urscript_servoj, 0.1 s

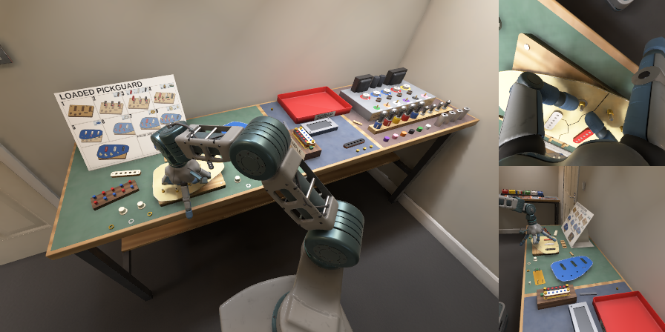R joints 35 -87 38 77 17 57 -50, 551 246 22, 19 -1 -98, 6 100 0, 20, tips 0 -20 128, 124 0 138, 0 20 128, -124 0 138. Torso joints 475. Base. Head -13 47. Camera 18 145 647, 67 -16 -73, -23 -97 0
servoj([0.6170, -1.5102, 0.6710, 1.3485, 0.2916, 0.9944, -0.8763])
rq_move(222)
set_thumb([0.000, -0.020, 0.128])
set_index([0.124, 0.000, 0.138])
set_middle([0.000, 0.020, 0.128])
set_ring([-0.124, 0.000, 0.138])
set_torso([0.475])
set_base([0.000, 0.000, 0.0000])
set_head([-0.2298, 0.8130])

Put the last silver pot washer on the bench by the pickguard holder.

servoj([0.6274, -1.5181, 0.6815, 1.3614, 0.2777, 0.9683, -0.8672])
set_ring([-0.124, 0.000, 0.139])
set_base([0.000, 0.000, -0.0001])
